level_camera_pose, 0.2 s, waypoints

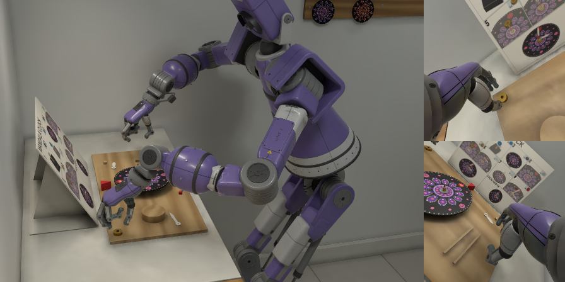R -239 835 1893, 0 100 0, -86 0 -51, 34, tips 15 13 111, 15 81 112, 6 44 74, -10 40 66. L -238 868 1400, 0 100 0, 96 0 27, 32, tips 15 -24 124, 24 -70 125, 6 -71 125, -10 -40 67. Base. Camera 921, 1 40 92, 100 -3 0
R440709723500600500414500449034t500500500i500500500m500500500r500500500 L440717600500600500596500527032t500500500i500500500m500500500r500500500 B500500500

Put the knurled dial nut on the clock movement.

R440709723500600500414500449035 L440719601500600500596501527032t500499500
